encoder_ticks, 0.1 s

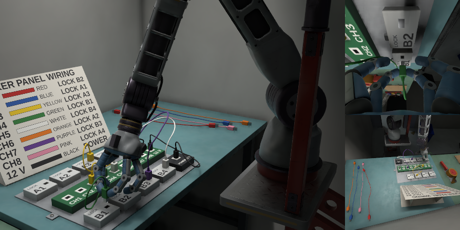R joints -32 28 133 86 25 130, 627 334 53, 1 49 -87, -100 0 -1, 46, tips 18 -30 130, 18 32 130, -18 14 145, -18 -13 145. Torso joints 391. Base. Camera 50 986 533, 50 -81 -31, -85 -53 1
1683,2370,3557,3022,2327,3530,46,18,-30,130,18,32,130,-18,14,145,-18,-13,145,391,0,0,2048

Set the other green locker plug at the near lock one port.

1683,2370,3558,3022,2327,3530,46,18,-30,130,18,32,130,-18,1,139,-18,0,139,391,0,0,2048
